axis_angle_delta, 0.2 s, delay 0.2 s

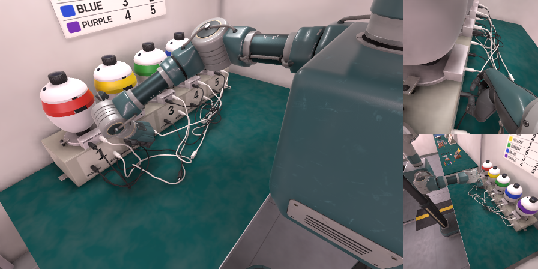R 617 -8 44, 43 5 -90, -20 -97 -14, 6, tips 13 32 106, 18 60 109, 6 46 62, -10 43 56, -22 42 51. Base. Camera 63 287 538, 51 -59 -62, -77 -64 -3

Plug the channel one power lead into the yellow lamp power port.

position: -4.3 -0.4 4.0; rotation: -0.06 -0.02 1.00 22.6; gripper: 1.2; thumb: 0.3 -0.5 0.1; index: -0.1 0.6 -0.1; middle: 0.0 -0.2 1.1; ring: 0.0 -0.2 0.8; little: 0.1 -0.3 0.6
base: 0.0 0.0 0.0
